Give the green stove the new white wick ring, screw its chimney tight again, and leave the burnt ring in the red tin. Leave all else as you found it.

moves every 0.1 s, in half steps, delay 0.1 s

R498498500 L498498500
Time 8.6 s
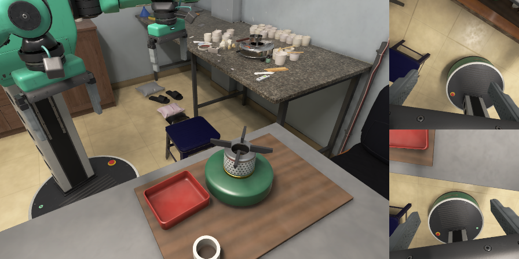C536 R433571357500600500432500427110e349529319 L477577444499600500431500427110e493533535

B504501503
B514502511
B526504520
B537506529
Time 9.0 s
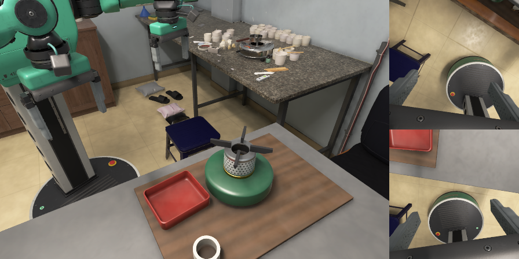C536 R440570357501600499434500425110e358529317 L481576446500600500434500425110e496533537

R504504498 B545508534
B547509536
B544508534
B538507530
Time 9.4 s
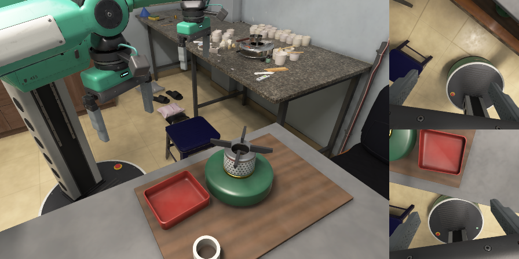C536 R470571357500600500442500419110e390529309 L502577449499600500442499419110e505533542

B527505522
B514502512
hold
hold
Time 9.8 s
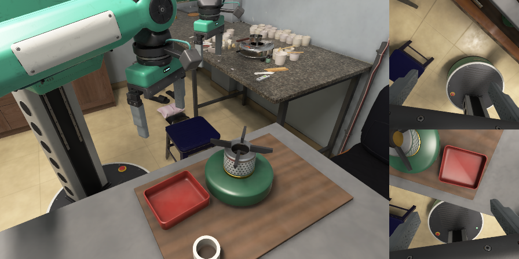C536 R480571359500600500446500416110e403529306 L508577452499600500445499416110e508533545

hold
hold
hold
hold
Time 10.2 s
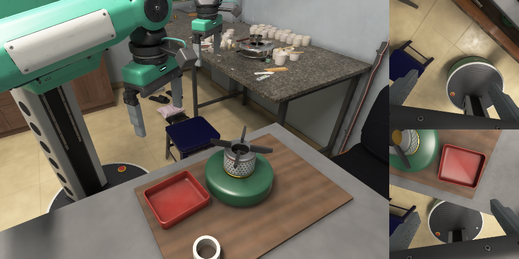C536 R480571358500600500445500416110e403529306 L508577452499600500445499416110e508533545

hold
R496500500500498498460 L496496498500502500500
R506512499497492488460 L501498484500516500500
R516526499494486478460 L505500467500536500500
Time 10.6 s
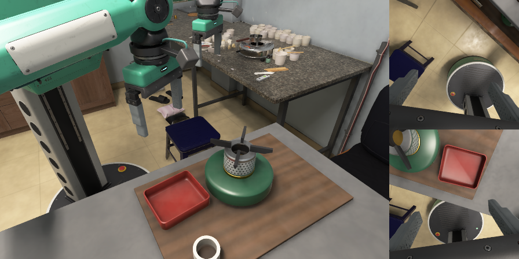C536 R481572359506600498449501414072e403530306 L508577450499600500438499421110e509533543

R524538498491480469460 L509502445500560500500
R530544499488476461474 L511502427500580498500
R532548499488474459500 L512502413500594498500e534500410
R530546501488472459500 L514502408500602498500
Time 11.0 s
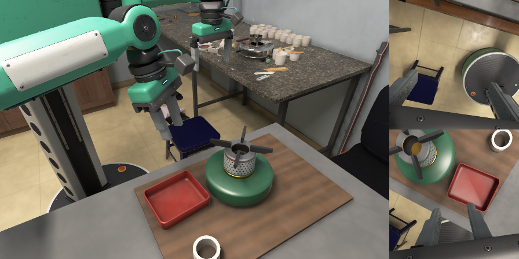C536 R487581358530595494463505407041e398536303 L511578436499600500407499462110e515534529

R530544501486472459500 L515502406500606498500
R530542503486472457500 L514502408500606498500
R531544505488472457500 L514504408500604498500
R529542505488474459500e480532498 L516504408500604498500e509498407
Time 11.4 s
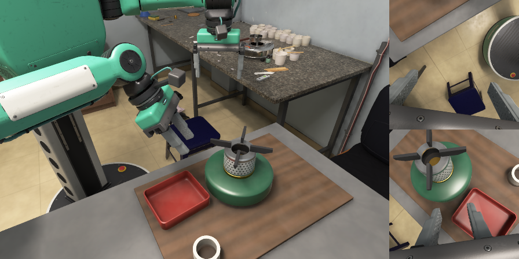C536 R494591359558581494485504401041e392546301 L514579416500600500408500538110e519535509

R522534504491478467500e474540496 L516504408500604498500e505494407
R514524505494482474500e484532501 L516502408500604500500e501496407
R506514503497490484500e486532501 L516504408500604500500e497500406
R502502502e496516502 L516502408500604498500e491500406
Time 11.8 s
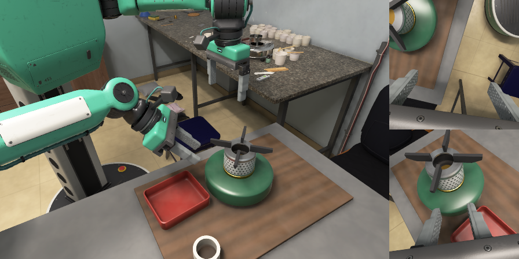C536 R498597360573568499499500400041e387552300 L518580393499600501470499595110e520534489

L516502408500606498500e487496405
L516502410500604498500
L518502410500604500500
L518502410500604500500
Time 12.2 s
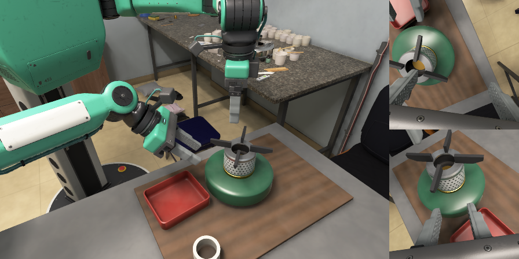C536 R498597360574568499499500400041e387553300 L522581373499600501546499589110e516534469

L516502414500598498500
L513500424498588498500e466492417
L511498445498566500500
L509498465498544498500
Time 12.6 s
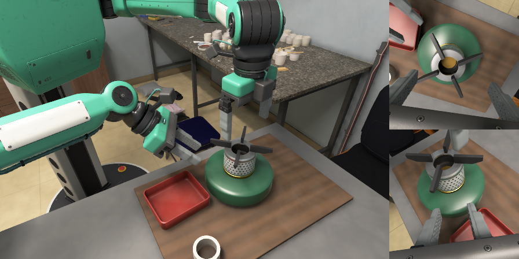C536 R498597359574568499499500400041e387552300 L524582358500600501587500550110e509532452

L505500486500522498500
hold
hold
L498498504498500500500
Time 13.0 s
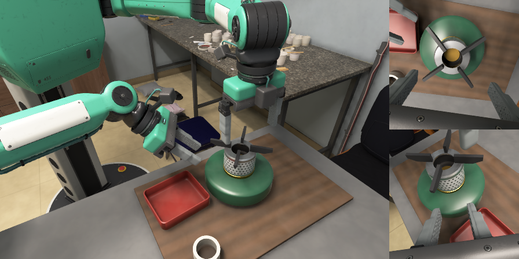C536 R498597360574568499499500400041e387552301 L525582357500600500590499544110e508532449

hold
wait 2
R498496502
R498496504 L498496504
hold
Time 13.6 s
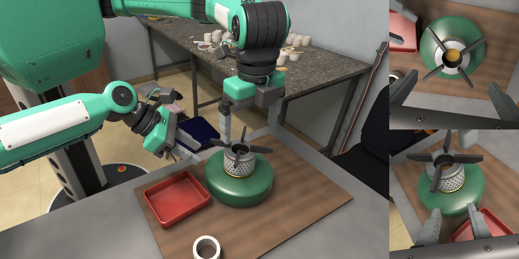C536 R498597360574568499499500400041e387552300 L525582357500600500590500544110e508532450

hold
hold
R508508503 L493514509500500500490
R520520504 L487530513500498500500
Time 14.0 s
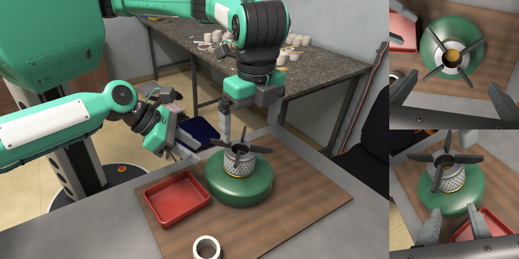C536 R499597360574568499499500400041e388553301 L524583357500600500590500544100e509533450

R526530504 L486548517
R524534502 L485556515
R518536502 L489560511
R512536503 L495556507e498528500
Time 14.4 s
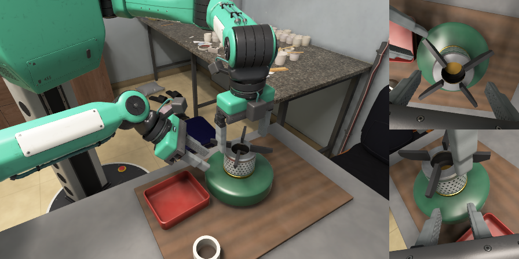C536 R505606360573568499499500400041e391557303 L521596360500600500589500545100e510540453

R508532501 L498548502e496522496
R502528502 L498536502500500500460e495520494
R500526502 L498520502e496514496
R498530502 Le497502492
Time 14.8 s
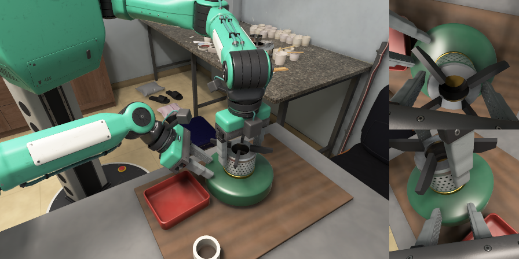C536 R505609360574567499499500400040e392560304 L521602360500600500589500545074e510543453

R500530502
hold
R502528500
hold
L500500500500498500500
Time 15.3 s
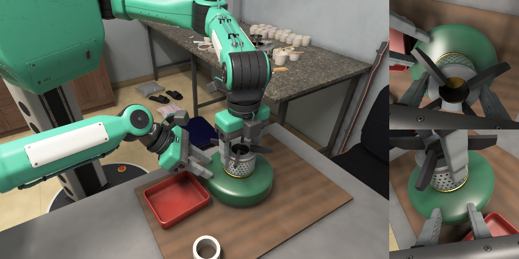C536 R505610360575566500499501400040e391561304 L521602360500600500589500545074e510543453

L500500500500490500500
L500500500500478500500
L500500500498466500500
L500500500498456500500
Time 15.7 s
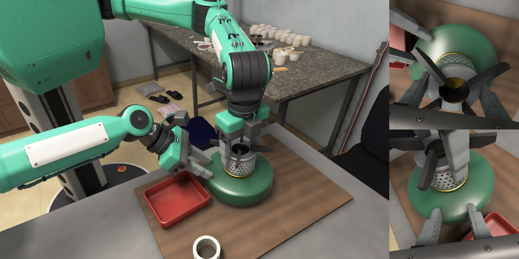C536 R505610360575566500499501400040e391561304 L521602360500600500584500555074e510543453

L500500500498442500500
L500500498498428500500
L500500498498416498500
L500500498498406498500e498502498
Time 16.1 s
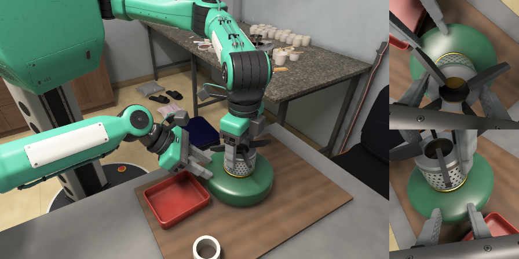C536 R505610360575566500499501400040e391561304 L521602361500600501540499592074e509545453

L500500498498398500500
L500500498498392500500
L500500498496390498500e500502498
L500500498496388498500
